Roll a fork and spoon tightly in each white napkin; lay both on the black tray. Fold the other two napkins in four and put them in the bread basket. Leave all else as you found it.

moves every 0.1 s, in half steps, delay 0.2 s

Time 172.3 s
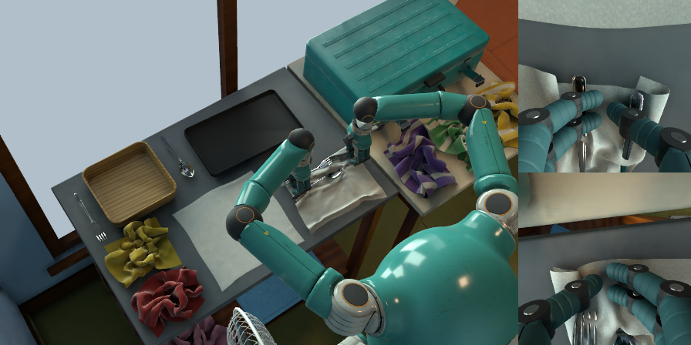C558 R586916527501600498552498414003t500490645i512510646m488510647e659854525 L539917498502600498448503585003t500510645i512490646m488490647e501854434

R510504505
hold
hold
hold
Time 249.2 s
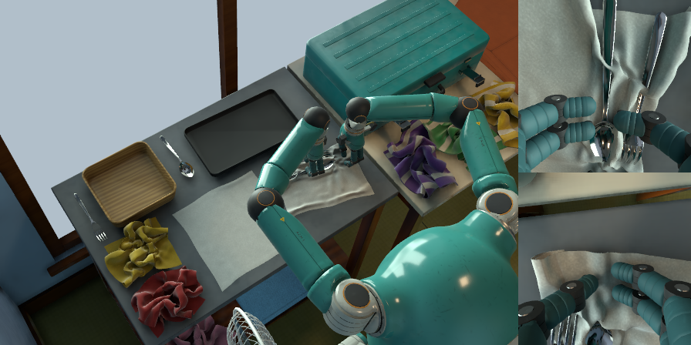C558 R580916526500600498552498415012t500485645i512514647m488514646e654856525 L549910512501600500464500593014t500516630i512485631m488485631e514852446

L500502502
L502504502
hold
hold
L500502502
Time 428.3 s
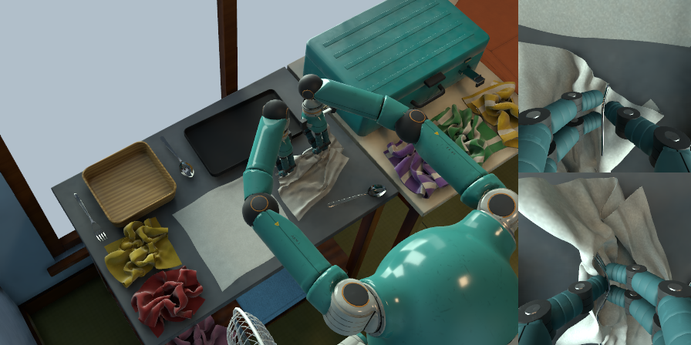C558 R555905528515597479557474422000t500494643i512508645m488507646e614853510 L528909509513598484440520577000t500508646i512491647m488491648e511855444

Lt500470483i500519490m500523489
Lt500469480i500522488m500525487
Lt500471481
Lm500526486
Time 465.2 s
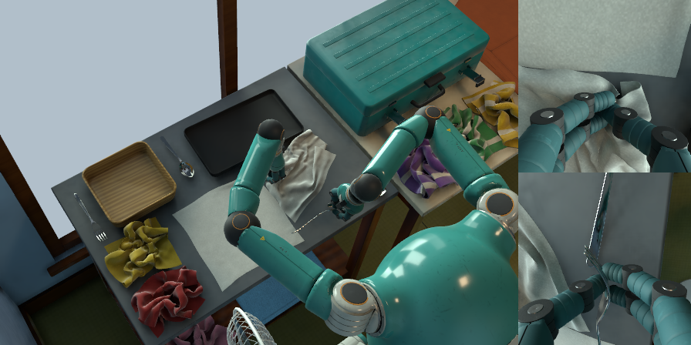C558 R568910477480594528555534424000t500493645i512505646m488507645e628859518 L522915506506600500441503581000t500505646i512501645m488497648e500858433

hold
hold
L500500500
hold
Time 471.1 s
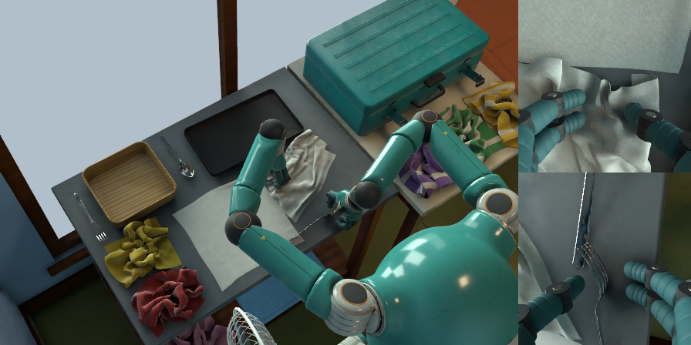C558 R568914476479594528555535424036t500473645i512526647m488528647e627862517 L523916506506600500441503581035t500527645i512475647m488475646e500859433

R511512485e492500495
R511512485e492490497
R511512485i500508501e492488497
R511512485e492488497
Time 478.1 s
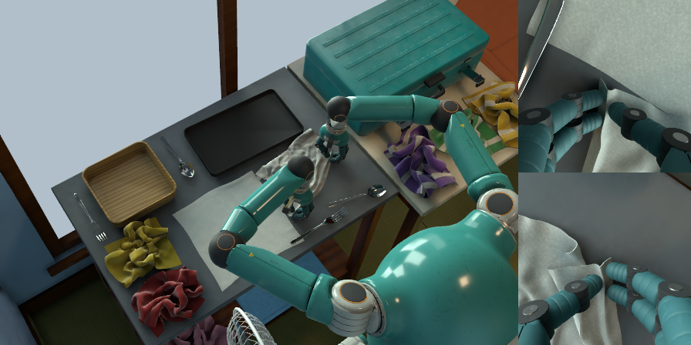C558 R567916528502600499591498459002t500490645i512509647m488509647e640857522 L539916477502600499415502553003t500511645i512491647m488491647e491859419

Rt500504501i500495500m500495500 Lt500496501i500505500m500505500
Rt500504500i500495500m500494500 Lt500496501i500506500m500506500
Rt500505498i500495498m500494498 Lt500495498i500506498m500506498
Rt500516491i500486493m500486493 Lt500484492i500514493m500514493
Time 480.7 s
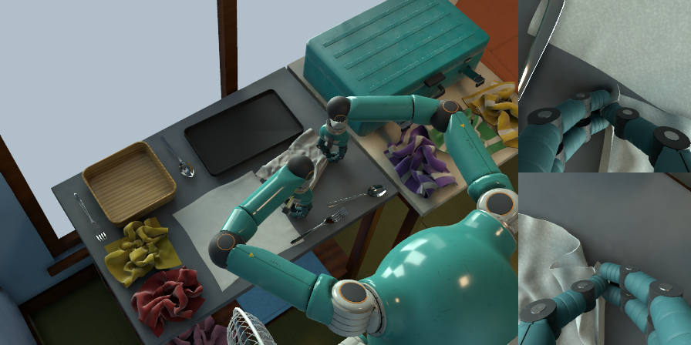C558 R568916527502600499591497459000t500495645i512504647m488504647e640857522 L539916477502600499415503553000t500506646i512497647m488498647e491859419

R506448500498504500500 L495446510498502498500
R508446501498514498500 L491446513498510500500
R508450501500524498500 L488450519500518500500
R510452499500528500500 L486452525500522500500
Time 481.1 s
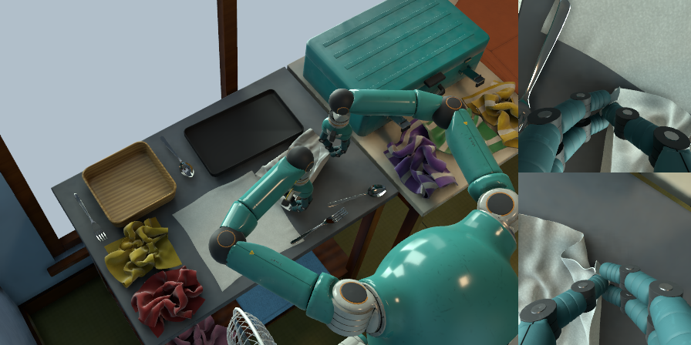C558 R569907528503600498590497457000t500495645i512504647m488504647e641853523 L538907478503600498416504554000t500506646i512497647m488498647e491855420

R514454497500530500500 L482454531500522500500
R516454497500530500500 L477454536500522500500
R516460497500528500500 L475460538500522500500
R512468495498524500500 L477468534500518500500
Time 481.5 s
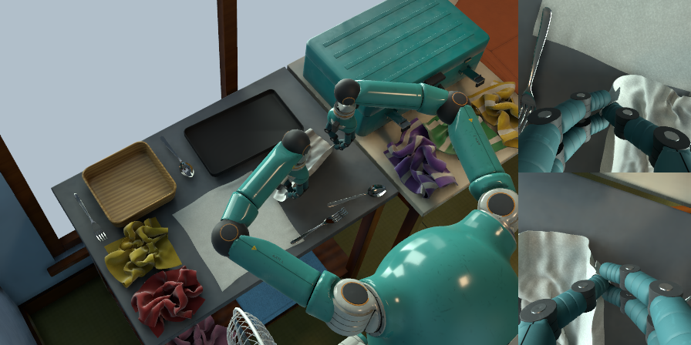C558 R571897527502600498579497439000t500495645i512504647m488504647e643848523 L534897484503600497425504566000t500506646i512497647m488498647e492850423

R510478497498518500500 L482478527500512502500
L491490515
L498498506500502500500
hold
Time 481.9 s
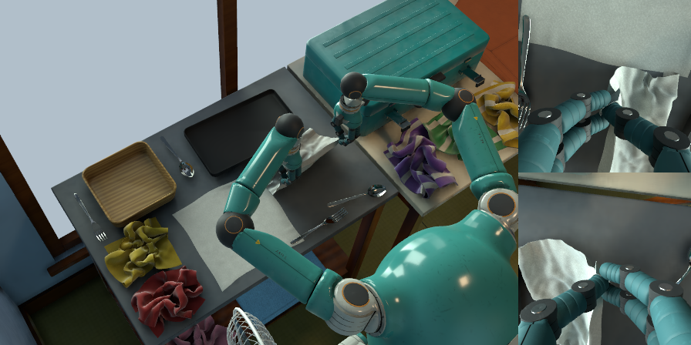C558 R574890527502600497569497427000t500495645i512504647m488504647e645845523 L530890491502600497434504575000t500506645i512497647m488498647e495847427

hold
R500500500
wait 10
R500482506504504502500 L493482510504504504500
R497464516510508505500e506474498 L488464521510506507500e506464502
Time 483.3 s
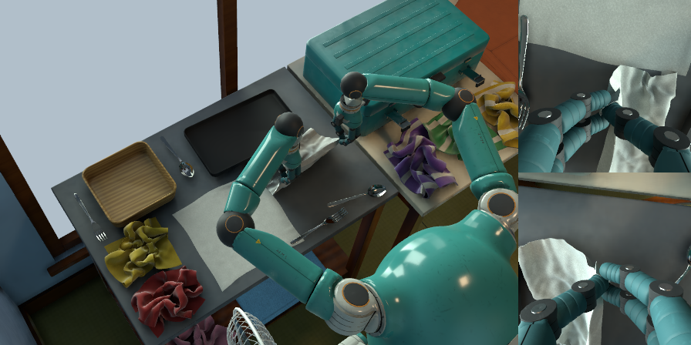C558 R574890527502600497569496428000t500495645i512504647m488504647e645845523 L530890491502600497434504575000t500506645i512497647m488498647e496847427

R494446524513512509500 L483446533513508509500e510450505
R492436527515516511500 L479436538515512511500e511454509
R492430529515516513500 L479432540517512511500e513462507
R490432531515514511500 L479432540517512513500
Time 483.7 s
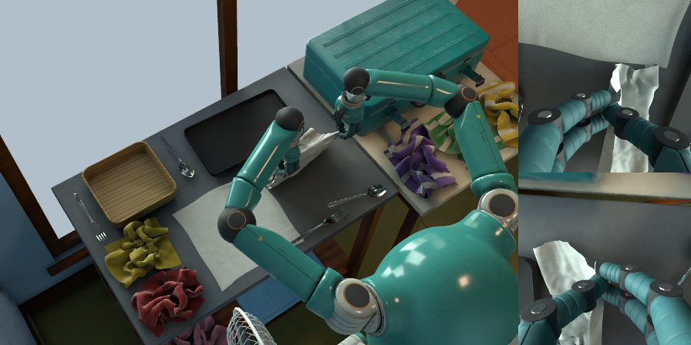C558 R573884530498600503565503424000t500495645i512504647m488504647e646841523 L527884495498600503437497577000t500506645i512497647m488498647e497840428

R487432533519512514500 L479432540519510514500
R485430533523508514500 L477430538521508516500
R485430533523506516500 L477430536523504516500
R485432535523504516500 L477430536525504516500
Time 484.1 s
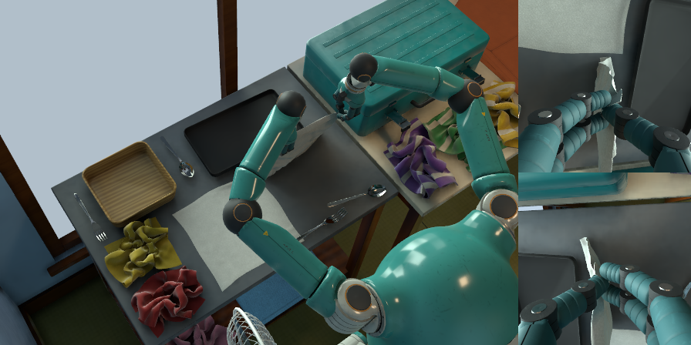C558 R571869537490598516556519419000t500495645i512504647m488504647e647834522 L522869504490598516445481581000t500506645i512497647m488498647e500833430

R483430537525504516500 L477430536525504516500
R481432535525504514500e501470490 L477434534523504516500
R486446529519504512500e499476492 L482446529519504512500
R490460523513504509500e500484494 L486460521515502509500
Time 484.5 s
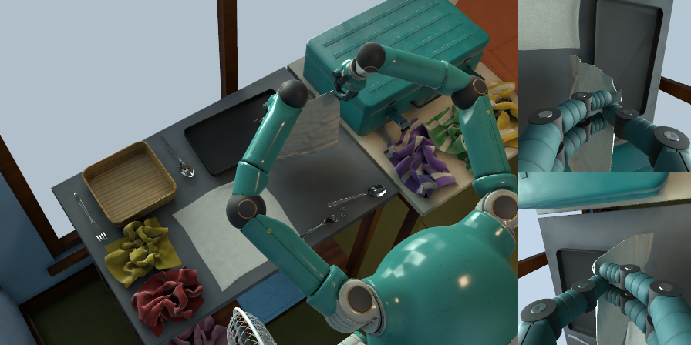C558 R567854545480592533549539422000t500495645i512504647m488504647e647828520 L517854513479592533451461578000t500506645i512498647m488498647e502826429

R495480514508502505500 L493480512
L498492502504500502500
R500500500
R500500500
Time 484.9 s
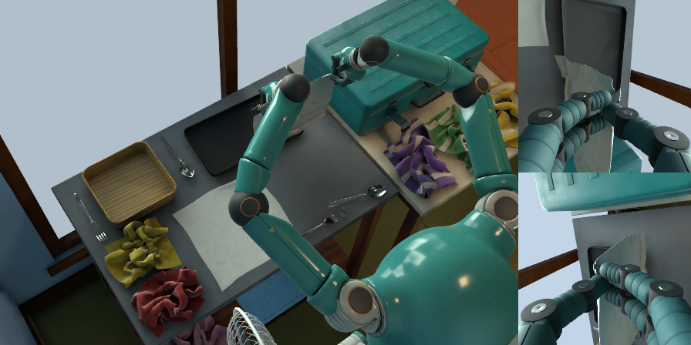C558 R564844550475587543545550426000t500496645i512504647m488504647e646824519 L514845518474587543455450574000t500506645i512498647m488498647e503823429

hold
hold
hold
hold
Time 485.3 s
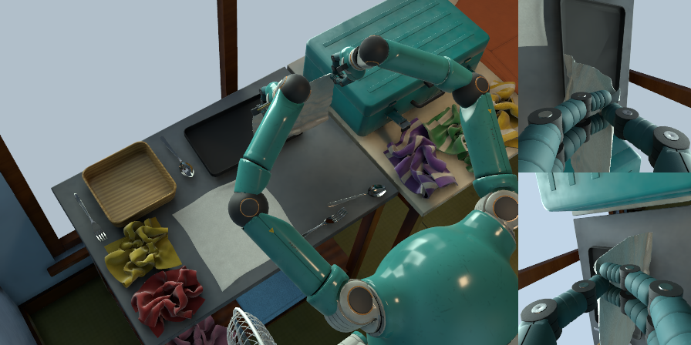C558 R564844550475587543545550426000t500496645i512504647m488504647e646824519 L514845518474586543455449574000t500506645i512498647m488498647e503823429

hold
hold
hold
hold
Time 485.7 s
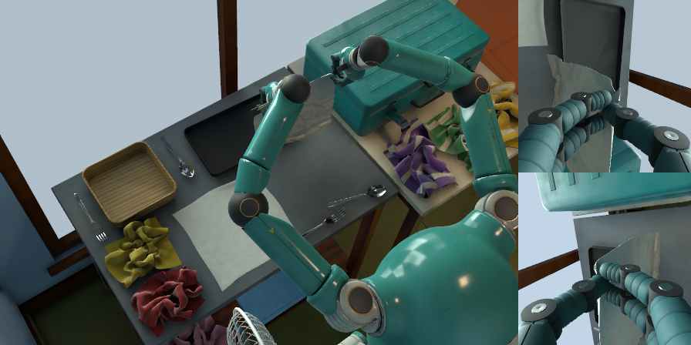C558 R564845550475587543545550426000t500496645i512504647m488504647e646824519 L514845518474586543455449574000t500506645i512498647m488498647e503823429

hold
hold
hold
hold
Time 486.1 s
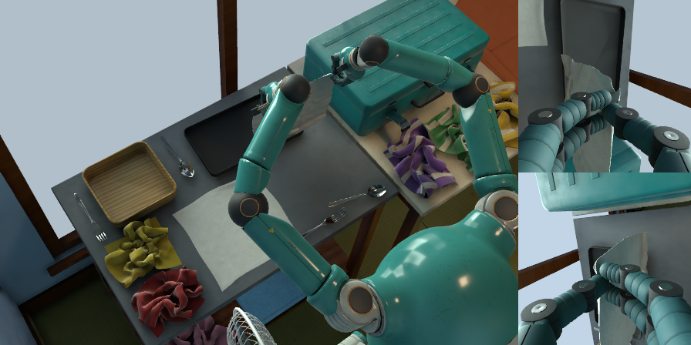C558 R564845550475587543545550426000t500496645i512504647m488504647e646824519 L514845518474586543455449574000t500506645i512498647m488498647e503823429

hold
hold
hold
hold
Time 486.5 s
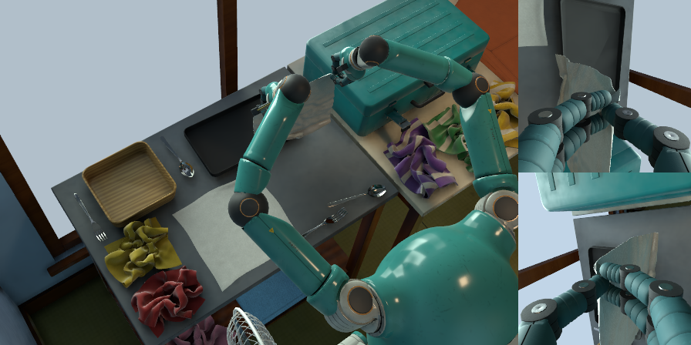C558 R564845550475587543545550426000t500496645i512504647m488504647e646824519 L514845518474586543455449574000t500506645i512498647m488498647e503823429

hold
hold
hold
hold
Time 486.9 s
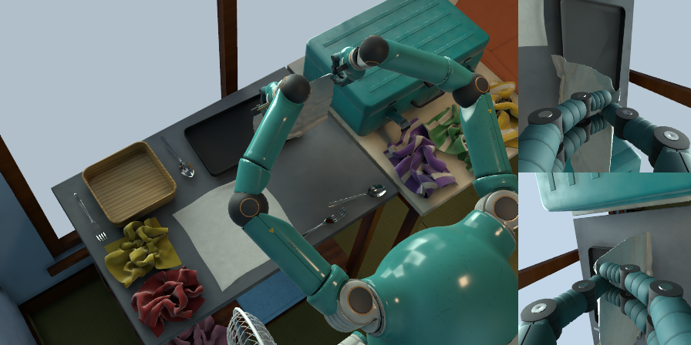C558 R564845550475587543545550426000t500496645i512504647m488504647e646824519 L514845518474586543455449574000t500506645i512498647m488498647e503823429

hold
hold
hold
hold
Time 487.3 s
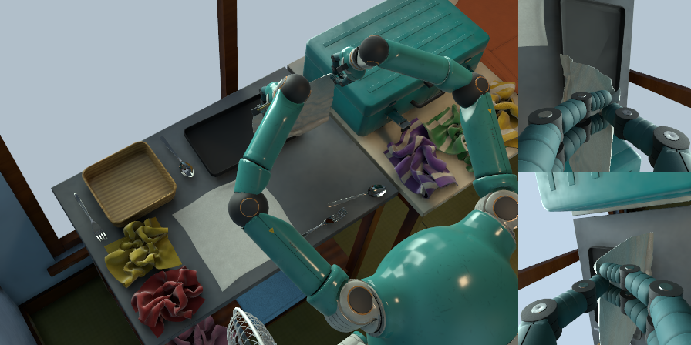C558 R564845550475587543545550426000t500496645i512504647m488504647e646824519 L514845518474586543455449574000t500506645i512498647m488498647e503823429

hold
hold
hold
hold
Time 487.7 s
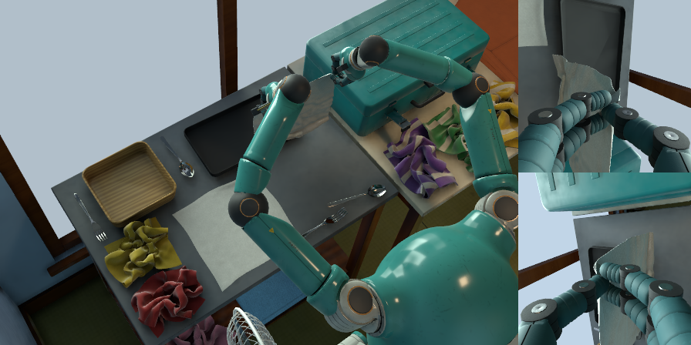C558 R564845550475587543545550426000t500496645i512504647m488504647e646824519 L514845518474586543455449574000t500506645i512498647m488498647e503823429

R491498515506500504500 L489498515504500502500
R482496531510500507500 L479496533510500507500
R474496546513500509500 L472496546513500509500
R468498552517500511500 L468498552517500511500
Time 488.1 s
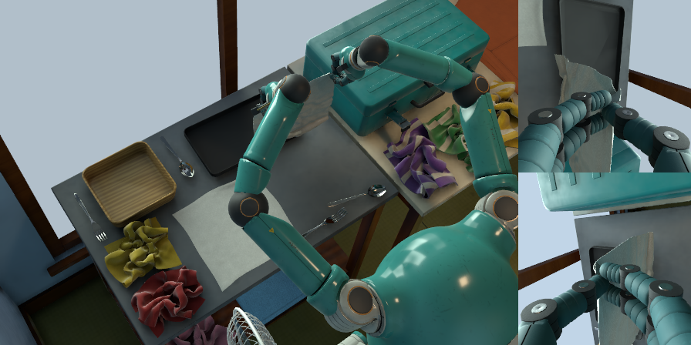C558 R564844551474586544544551427000t500496645i512504647m488504647e646824519 L514844519474586544456448573000t500506645i512498647m488498647e503823429

R468504554517498511500 L466502554517500511500
R468512552517498511500 L468512552515500509500
R470530550513500509500 L470530548513500507500
R475546540512500507500 L475546542512500507500
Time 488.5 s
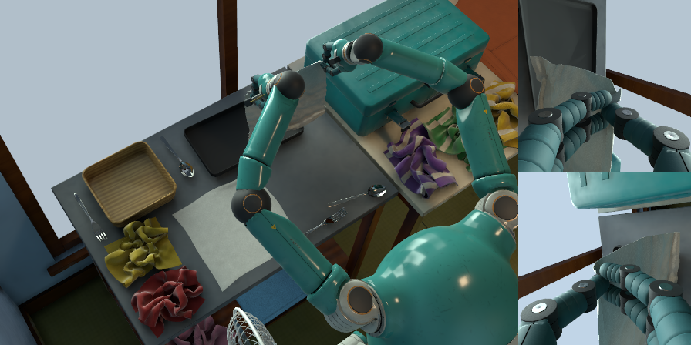C558 R557844561468579553541562433000t500496645i512504647m488504647e643826519 L507844530468578553460438567000t500506645i512498647m488498647e505825432

R489550517506500502500 L488550519506500504500
R505548492498500500500 L502548494498500500500
R518544471494500498500e525508508 L516544469494500498500
R527544458492500495500e533510509 L525544456492500495500
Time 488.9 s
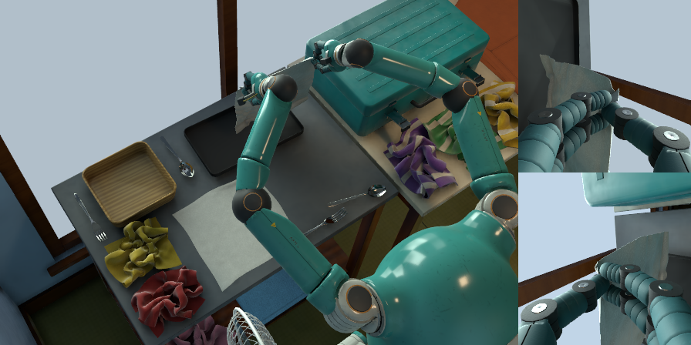C558 R552852569464573558538568438000t500496645i512504647m488504647e642832520 L503852538465573558462432563000t500506645i512498647m488498647e505831434

R532546450492500495500e537512509 L530546450492500495500
R532548450490500495500 L530548450492500493500
R530546454490500493500 L528546454490500493500
R527546458488500493500 L525546458488500493500
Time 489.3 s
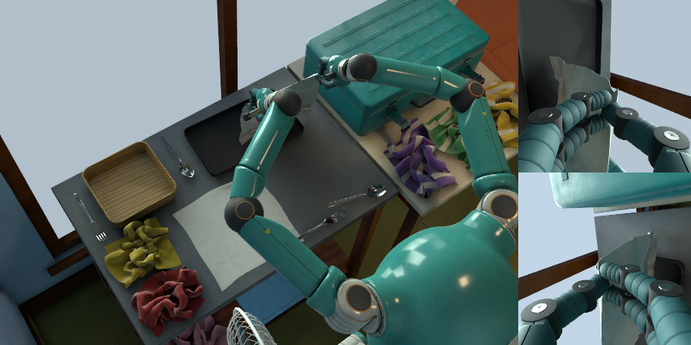C558 R557862561466576555540565435000t500496645i512504647m488504647e649835522 L508861529467577555461436566000t500506645i512498647m488498647e500834430

R525546460488500493500 L525548460488500493500
R525546462488500493500 L523546462488500493500
R523548462489500491500 L523546460488500493500
R525548462487500491500 L523548460488500493500e491508489
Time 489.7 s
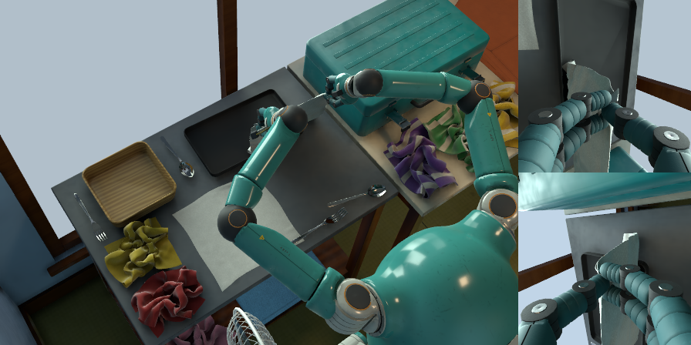C558 R563872551469582549542558430000t500496645i512504647m488504647e654838523 L514872520470582549458443570000t500506645i512498647m488498647e496837426

R525546462487500493500 L523548462488500493500
R525546462488500493500 L523546462487500493500
R523546460488500493500 L523546462487500493500
R523548460488500493500e512508501 L523546460488500493500
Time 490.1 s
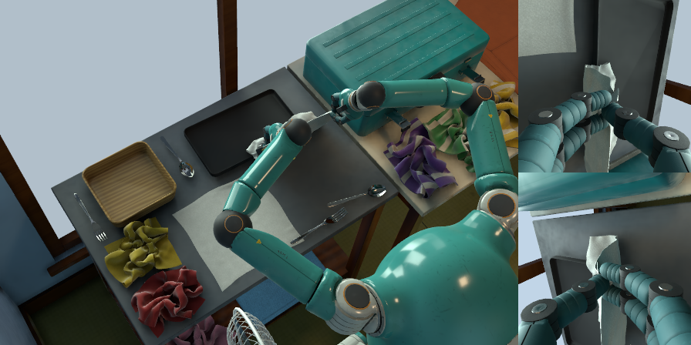C558 R569882543474587542545549426000t500496645i512504647m488504647e657841524 L519882511474587542455451574000t500506645i512498647m488498647e494840423

R525546462488500493500 L523546460490500493500
R525544462488500493500 L525546462490500493500
R525548460488500493500 L523548460488500493500
R525546460490500493500 L523546460488500493500
